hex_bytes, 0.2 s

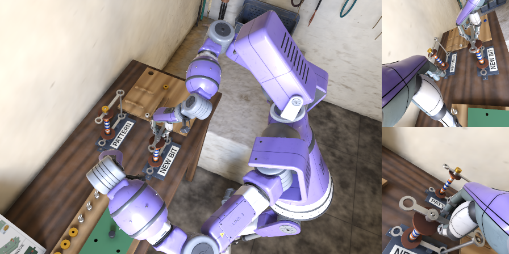R 16 968 715, -5 100 -3, -91 -3 42, 7, tips 15 35 124, 24 56 125, 6 58 124, -10 42 57. L -108 890 484, 0 100 0, 15 0 -99, 96, tips 15 12 123, 21 -106 124, 4 -106 125, -13 -107 122. Base. Camera 1156, 10 78 61, 99 -13 0

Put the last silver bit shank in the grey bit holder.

7C78296DB8038017F2C257FF78D80180888B8027FF8778038007FE823800800800800800800000800800800800800800800800800800800800800800800
